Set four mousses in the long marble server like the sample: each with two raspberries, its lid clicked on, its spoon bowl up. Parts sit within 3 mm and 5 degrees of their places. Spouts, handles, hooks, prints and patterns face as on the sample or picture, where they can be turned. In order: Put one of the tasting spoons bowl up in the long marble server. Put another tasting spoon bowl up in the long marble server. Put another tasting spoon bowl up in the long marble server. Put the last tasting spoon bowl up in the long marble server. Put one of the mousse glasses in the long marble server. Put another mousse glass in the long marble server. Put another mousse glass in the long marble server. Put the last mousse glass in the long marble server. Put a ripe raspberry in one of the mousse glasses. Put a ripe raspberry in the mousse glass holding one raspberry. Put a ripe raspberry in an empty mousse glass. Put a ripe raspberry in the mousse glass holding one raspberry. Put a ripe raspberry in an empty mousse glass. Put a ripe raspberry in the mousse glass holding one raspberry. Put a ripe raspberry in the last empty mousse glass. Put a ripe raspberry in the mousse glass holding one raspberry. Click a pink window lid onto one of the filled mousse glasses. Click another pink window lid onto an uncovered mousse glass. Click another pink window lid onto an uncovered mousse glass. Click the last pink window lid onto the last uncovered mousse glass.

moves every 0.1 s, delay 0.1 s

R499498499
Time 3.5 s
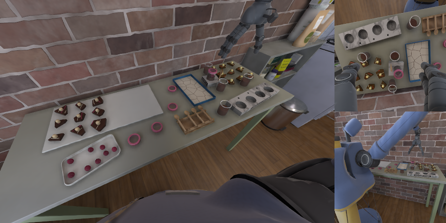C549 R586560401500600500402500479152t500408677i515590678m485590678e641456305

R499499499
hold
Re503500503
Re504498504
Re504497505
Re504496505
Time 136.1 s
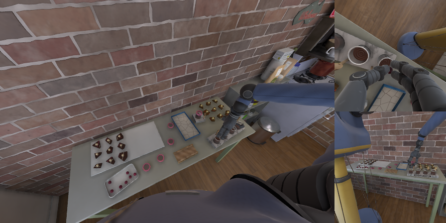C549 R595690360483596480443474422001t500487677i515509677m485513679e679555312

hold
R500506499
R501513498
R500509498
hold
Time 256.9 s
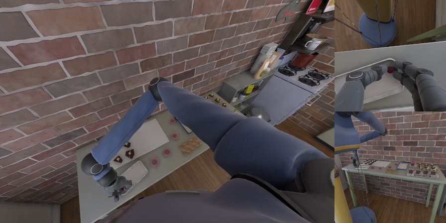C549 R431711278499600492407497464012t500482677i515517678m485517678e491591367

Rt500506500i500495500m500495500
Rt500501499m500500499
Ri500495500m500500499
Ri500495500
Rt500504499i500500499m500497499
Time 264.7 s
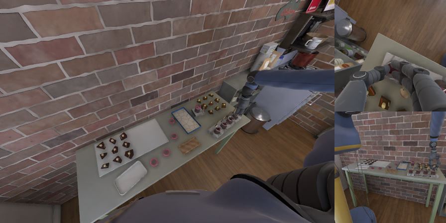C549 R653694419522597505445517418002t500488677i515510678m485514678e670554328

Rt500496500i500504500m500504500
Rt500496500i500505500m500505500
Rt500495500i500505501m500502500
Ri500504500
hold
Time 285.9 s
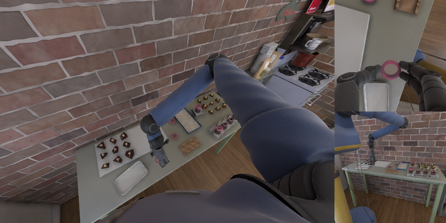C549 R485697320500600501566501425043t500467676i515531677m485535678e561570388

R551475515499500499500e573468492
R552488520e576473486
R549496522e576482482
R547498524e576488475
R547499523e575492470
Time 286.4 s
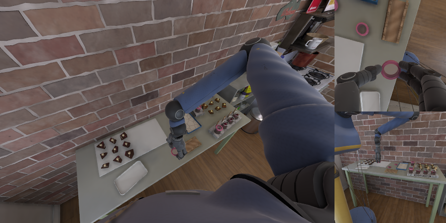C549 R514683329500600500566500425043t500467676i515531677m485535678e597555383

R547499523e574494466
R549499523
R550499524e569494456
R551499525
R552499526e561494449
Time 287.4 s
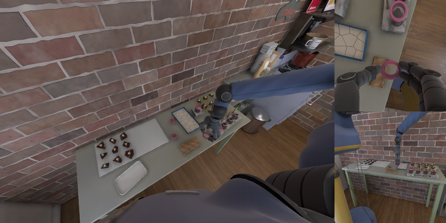C549 R571683360500600500566500425043t500467676i515531677m485535678e664548336

R553498527
R554499528
R552500529
R548503532
R542506536e501499497
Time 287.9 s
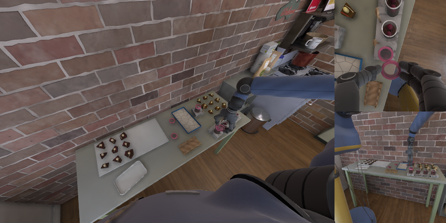C549 R601683376500600500566500425043t500467676i515531677m485535678e677551316

R532509537
R521510533
R513511522e495507511
R506509512501500500500e496510506
R502504504e499507501
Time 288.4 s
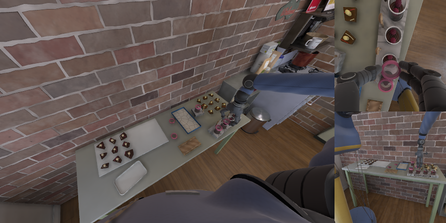C549 R617689394501600499566499425043t500467676i515531677m485535678e676551318

Re500503500
hold
hold
hold
hold
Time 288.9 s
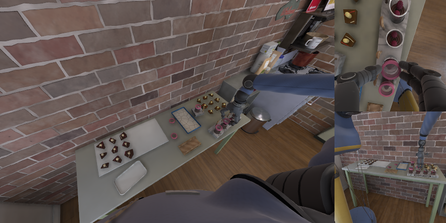C549 R618690395500600500566500425043t500467676i515531677m485535678e675553319

R499499499
hold
hold
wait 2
R500501499
R500503500
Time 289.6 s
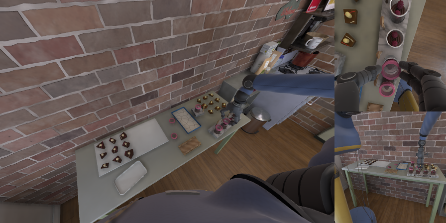C549 R618690396500600500566500425043t500467676i515531677m485535678e675553319

R500504500
R500504499
R500504498
R499504499500500500500t500530489i500478494m500472491
R499504499
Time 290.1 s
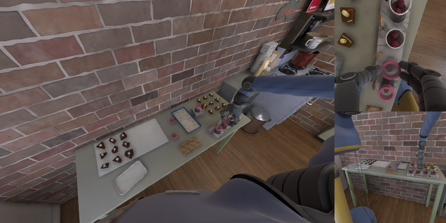C549 R618694396500600500566500425043t500467676i515531677m485535678e675554320

R499504499
R499504498
R499504498
R499506498
R499508497
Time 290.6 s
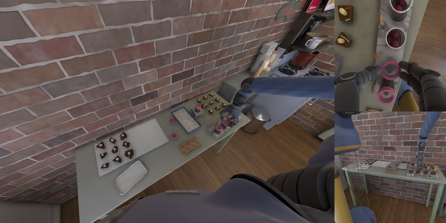C549 R618696396500600500566500425043t500467676i515531677m485534677e674554321

Ri500477493m500474493
hold
hold
R499503498
R499499498
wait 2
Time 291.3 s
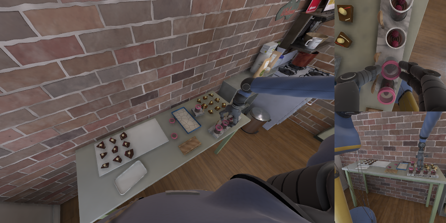C549 R619696396500600500566500425043t500467676i515530677m485534678e674555321

hold
R499498498
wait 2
R499498499
Rt500519494i500486496m500484496
Rt500503500i500497500m500497500
Rt500499500i500501500m500501500
Rt500498500i500502500m500502500
Rt500497500i500503500m500503500
Rt500494500i500508500m500506500
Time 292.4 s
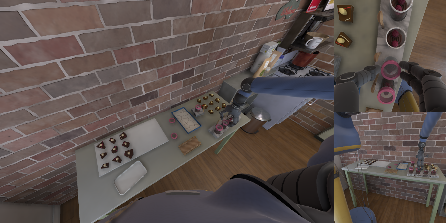C549 R618696396500600500566500425047t500464676i515532678m485537678e674555321

Rt500493500i500509500m500506500
Rt500495500i500507500m500503500
Ri500503500
hold
hold
hold
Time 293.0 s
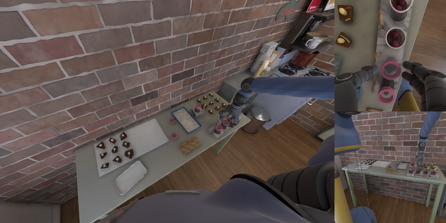C549 R618696396500600500566500425061t500457676i515541678m485542678e674555321

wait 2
R499497499t500493500i500506500m500506500
R499494498
R499491498
R498489499m500502500
R491485497
R480482495
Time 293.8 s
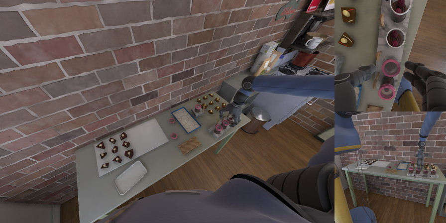C549 R618692396500600500566500425073t500451676i515547678m485547678e675554320

R461485493500499500500
R445491492e483498528
R437495494499498499500e476498537
R437497499e472499540
R438498504500499500500e468501541
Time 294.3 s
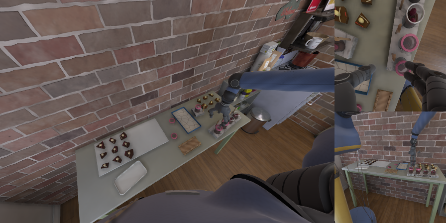C549 R592687393501600500568499427074t500451676i515547678m485547678e668552330

R437497507500498501500e464502542
R437498507e461502542
R437499508500499500500e458503541
R437499510500499500500e455504540
R438500510500498501500e455506536
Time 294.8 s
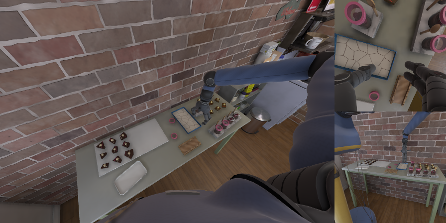C549 R558687396501600500569499428074t500451676i515547678m485547678e647552354

R439506512e453507534
R442512515501499500500
R443517518501498500500
R445520519
R451521518
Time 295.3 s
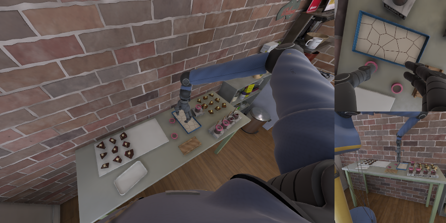C549 R526694405501600499572499430074t500451676i515547678m485547678e619557373

R457519516501499501500
R470518511e468514511
R483516505501499500500
R493509502
R499501500
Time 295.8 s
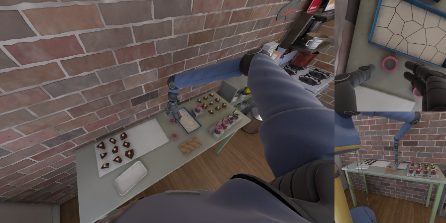C549 R509705411501600499573499431074t500451676i515547678m485547678e598565381

hold
hold
hold
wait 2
R500509499t500508500i500492500m500492500
R501519500t500512500i500488500m500488500
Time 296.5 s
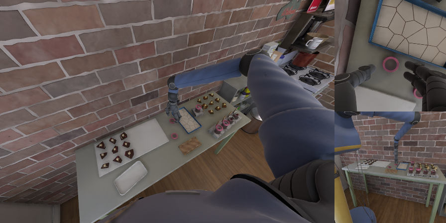C549 R508705411501600500573499431074t500451676i515547678m485547678e598565381

R500521500501500501500t500512500i500488500m500488500
R499516499t500511500i500488500m500488500
R500508498t500501500i500499500m500499500
R499501498t500504499i500497499m500497499
Rt500509498i500495499m500493498
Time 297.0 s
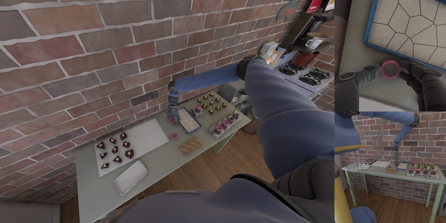C549 R509714412500600500573500431047t500464676i515533678m485535678e597571381

Rt500511497i500492498m500491498
Rt500510498
Rt500511498i500493499m500490498
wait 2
R502488498t500519494i500486496m500484496
R507477497t500529489i500478493m500475493
R519468494t500530489i500477493m500474493
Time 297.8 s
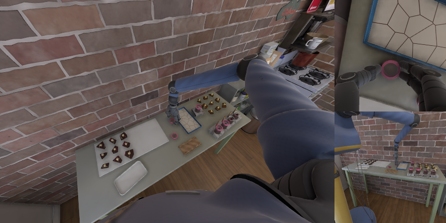C549 R509712411500600500573501431044t500466676i515531678m485534678e598570381

R531463490t500531488i500477493m500474492
R538460488e539473486
R542459487
R542459487
R543460487
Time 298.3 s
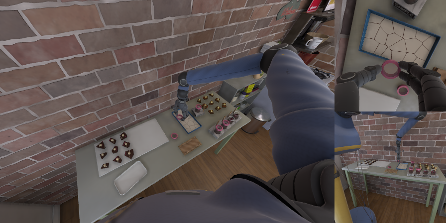C549 R526692407499600501573501431043t500466676i515530677m485533678e617557374

R546464488
R549470490
R554480492e540488469
R557490494
R558496496
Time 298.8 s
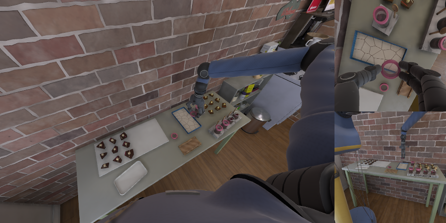C549 R553676402499600501573501431043t500466676i515530677m485533678e642548358

R559499495499500499500
R558498496
R559498496
R558499496e530501463
R558500497e525500466
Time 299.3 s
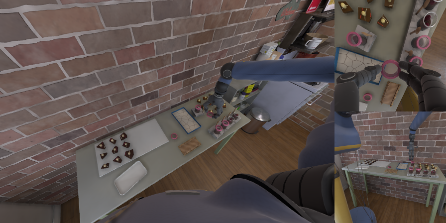C549 R582676401500600500573500432043t500466676i515530677m485533678e663549337

R557504500
R555509504
R553516507
R550519510
R543518510e504503495
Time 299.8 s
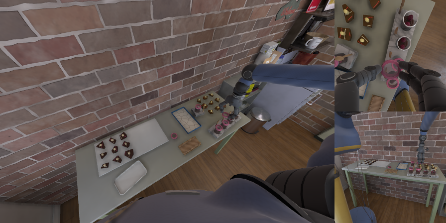C549 R617680403500600500573500432043t500466676i515530677m485533678e674550322

R535516508
R523513506
R513512502
R505506501
hold
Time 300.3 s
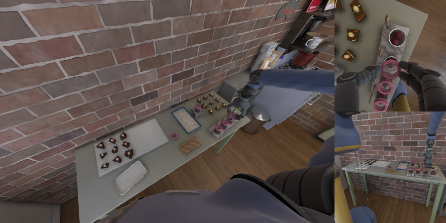C549 R634689407500600500573500432043t500466676i515530677m485533678e674552320

hold
hold
hold
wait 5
R499497499
hold
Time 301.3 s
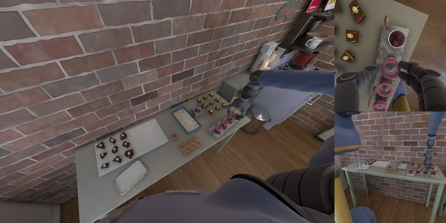C549 R635690408500600500573500431043t500466676i515530677m485533678e675552320

hold
hold
R499501498
R499503498
R500504499
R499504499
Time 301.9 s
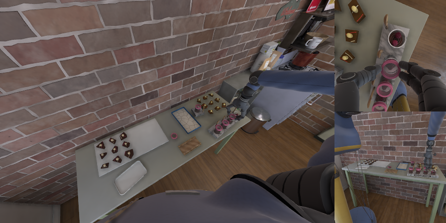C549 R635691408500600500573500431043t500466676i515530677m485533678e674553320

R499504499
R499503499
R499503499
R499504498
R499504498
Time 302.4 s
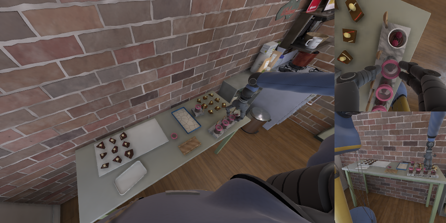C549 R635694408500600500573500431043t500466676i515530677m485533678e674554321

R499504498
R499506498
R499507498
R500507498
hold
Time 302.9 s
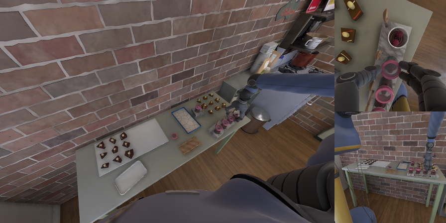C549 R635696408500600501573500431043t500467675i515531677m485534678e674555322

hold
R499502498499504500500
R499499499499508500500
R499499499500510500500
R499499498500509500500
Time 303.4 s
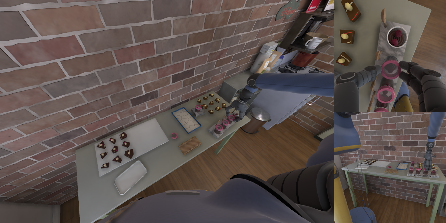C549 R635696408500600500569500427043t500467675i515531677m485534678e674555323

R499499497500505500500
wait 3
Rt500516496i500488497m500487497
Rt500499500i500499500m500499500
Rt500499500i500501500m500501500
Rt500498500i500502500m500502500
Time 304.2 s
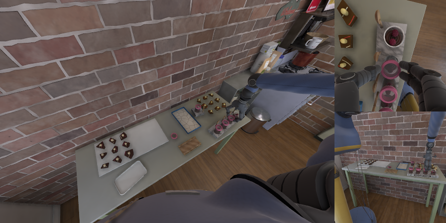C549 R634696408499600500563500422046t500465676i515532678m485535678e674555322

Rt500497500i500503500m500503500
Rt500494500i500508500m500506500
Rt500492501i500509500m500506500
Rt500495501i500506500m500504500
Rm500501500
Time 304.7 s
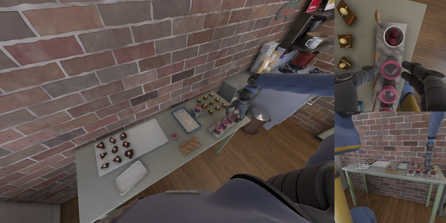C549 R634696408500600500563500422058t500459676i515539678m485540678e674555322

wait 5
Rt500508500i500492500m500492500
Rt500512500i500489500m500488500
Rt500512500i500489500m500488500
Rt500507498i500496499m500495499
Rt500517494i500490497m500487496
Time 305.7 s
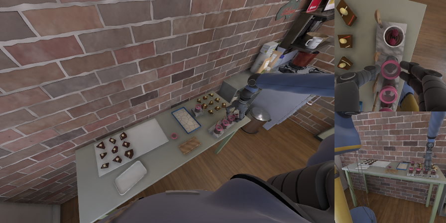C549 R634696408500600500563500422046t500465677i515533678m485535678e674555322

Rt500528489i500481494m500478493
Rt500529488i500479493m500475492
Rt500530489i500477493m500473492
hold
hold
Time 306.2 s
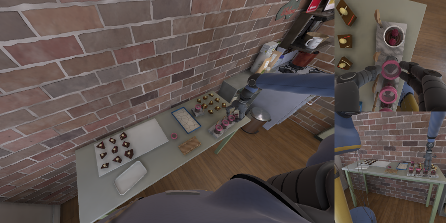C549 R634696408500600500563500422043t500467675i515532677m485534678e674555322

R499499499i500477493
hold
R500499499
hold
hold
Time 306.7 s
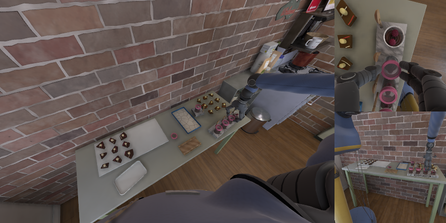C549 R635696408500600500563500422043t500468675i515532677m485534678e674555322

hold
Rt500515496i500488498m500486497
Rt500501500i500499500m500499500
Rt500499500i500501500m500501500
Rt500498500i500503500m500503500
Rt500498500i500504500m500504500
Rt500494500i500507500m500506500
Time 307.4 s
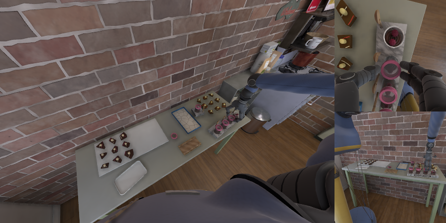C549 R635696408500600500563500422048t500464676i515534677m485536678e674555322

Rt500493500i500506500
Rm500503500
Ri500502501m500501500
hold
hold
Rt500500501
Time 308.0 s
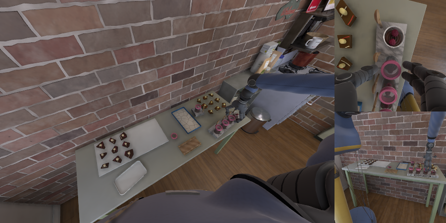C549 R635696408500600500563500422061t500457676i515541678m485542678e674555322

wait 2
Rt500508500i500491500m500492500
Rt500512500i500488500m500488500
Rt500511500i500489500m500488500
Rt500507498i500495499m500495499
Rt500518494i500488496m500487496
R499499499t500529489i500480493m500478493
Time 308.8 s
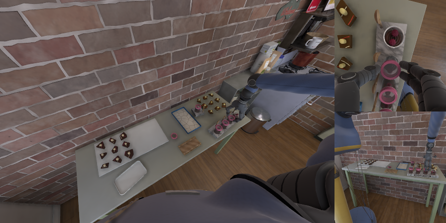C549 R635696408500600500563500422046t500465677i515532679m485534679e674555322

Rt500530488i500478492m500476492
Rt500532488i500476492m500474492
hold
hold
R498499498
hold
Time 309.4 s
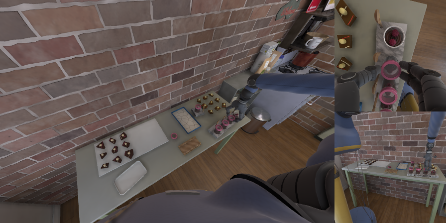C549 R635697408500600500563500422043t500467676i515531678m485534678e673555322

R499499499
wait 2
Rt500524492i500482495m500480495
Rt500508498i500494499m500493499
Rt500499500i500501500m500501500
Rt500498500i500502500m500502500
Rt500497500i500503500m500503500
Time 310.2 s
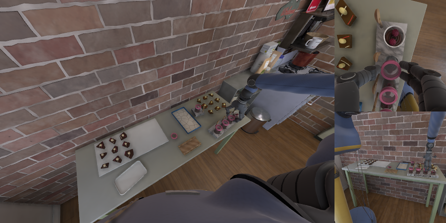C549 R634697408500600500563500422045t500466676i515532678m485535678e673555322

Rt500497500i500504500m500504500
Rt500493500i500509500m500507500
Ri500507500m500504500
hold
hold
